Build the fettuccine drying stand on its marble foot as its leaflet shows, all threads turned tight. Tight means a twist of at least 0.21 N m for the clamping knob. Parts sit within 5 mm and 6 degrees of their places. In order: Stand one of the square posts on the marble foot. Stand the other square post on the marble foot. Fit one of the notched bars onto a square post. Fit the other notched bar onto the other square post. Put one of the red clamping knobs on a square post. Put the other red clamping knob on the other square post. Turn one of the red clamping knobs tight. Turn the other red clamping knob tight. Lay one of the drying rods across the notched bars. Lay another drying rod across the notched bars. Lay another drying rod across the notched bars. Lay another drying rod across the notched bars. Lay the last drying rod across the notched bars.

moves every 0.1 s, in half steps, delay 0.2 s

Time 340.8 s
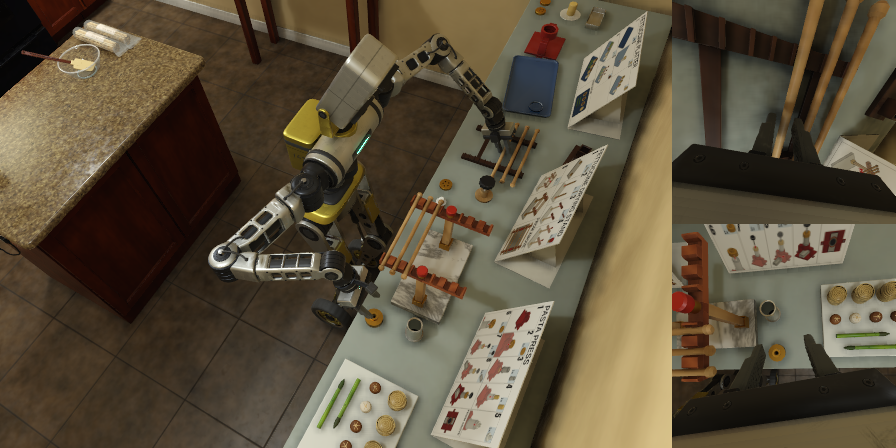C558 R493832387543589485467500406054e398791404 L623892567536591480580459456023e555799609

hold
hold
L500500500500500500477
hold
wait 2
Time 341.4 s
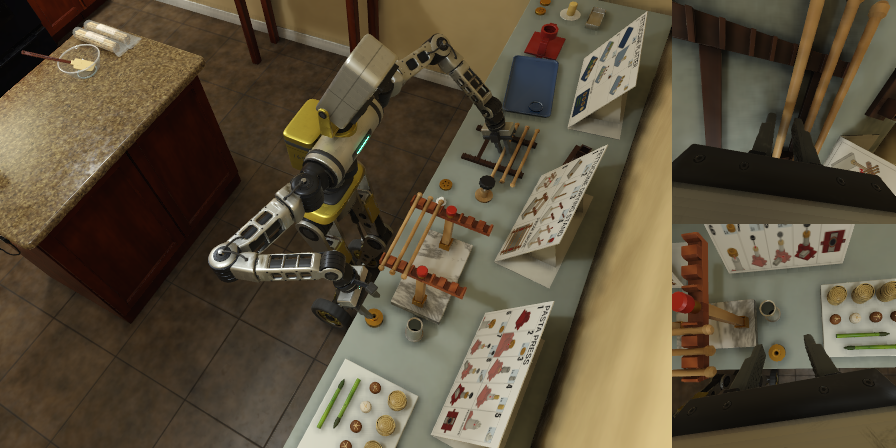C558 R493832387543589485467500406054e398791404 L623891567536591480580459456011e555798609

L500488500
L500466500
L502438499
L499416498
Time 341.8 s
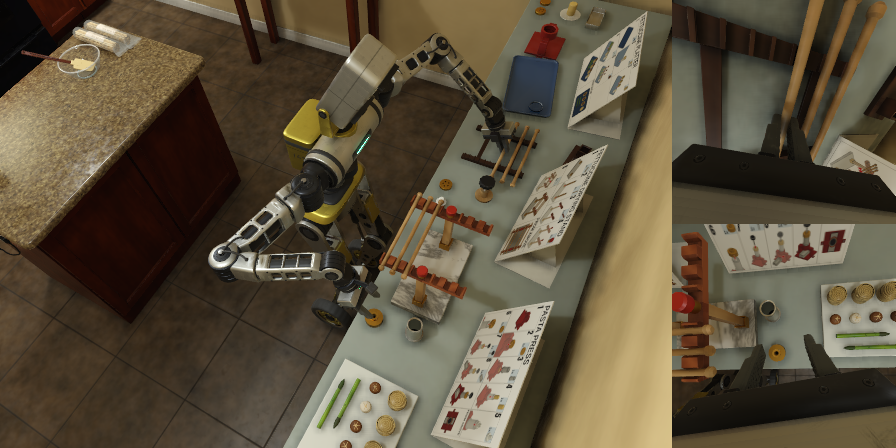C558 R493832387543589485467500406054e398791404 L623888567536591480580459456010e554798610

L496400490
L493394481
L488396470
L483404454
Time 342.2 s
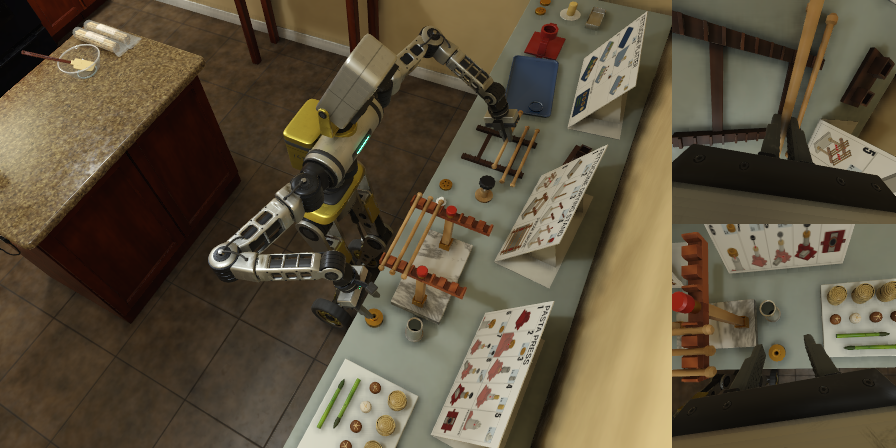C558 R493832387543589485467500406054e398791404 L623868565536591480580459456010e548794615

L477414436501498502500
L473424425
L468436414
Re499500498 L465450409e536486471
